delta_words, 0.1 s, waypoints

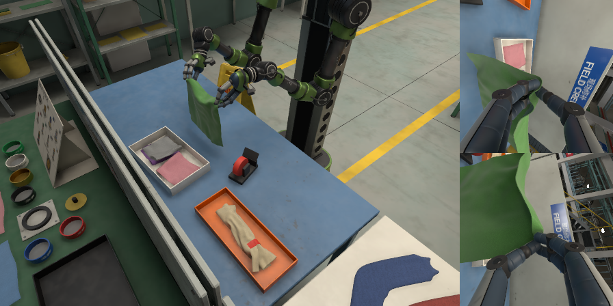R -200 668 1098, -30 12 -95, -12 -99 -8, 0, tips 0 -2 142, 12 5 145, -12 5 145. L -66 668 920, -73 52 -45, -38 -85 -37, 0, tips 0 5 146, 12 -3 147, -12 -4 147. Base. Camera 944, -2 72 69, 100 3 0

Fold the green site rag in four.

R right 8 down 36 away 6 tipleft 1t500509495i500492496m500492496 L right 8 down 36 away 6 tipaway 0t500481490i500514492m500515492 B500500500
